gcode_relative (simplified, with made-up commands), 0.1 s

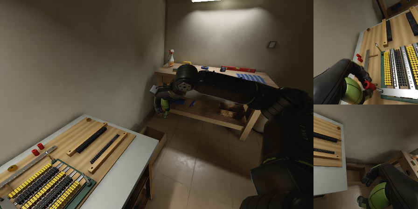R 467 -284 262, -1 0 -100, 100 0 -1, 30, tips 15 24 124, 24 69 125, 6 69 125, -10 40 66, -21 39 59. L 549 364 149, -1 -2 -100, -91 42 0, 11, tips 15 -31 124, 24 -58 125, 6 -57 125, -10 -43 56, -22 -42 51. Base. Camera 100 -44 589, 73 -42 -54, -50 -87 0

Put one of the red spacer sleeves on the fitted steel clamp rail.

T1 G91 G1 X0.0 Y0.0 Z0.0 A0.0 B0.0 C0.0 S30.1
T2 G91 G1 X1.1 Y0.3 Z-1.8 A0.0 B0.0 C0.0 S0.0
